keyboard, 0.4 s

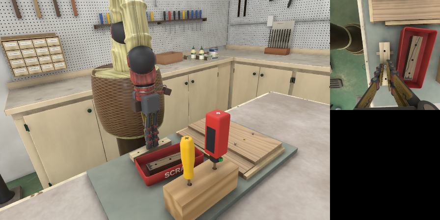R -76 368 565, 0 100 -3, 57 -2 -82, 8. Base. Camera 435, -3 41 91, 100 7 0

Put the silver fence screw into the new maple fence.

> z14
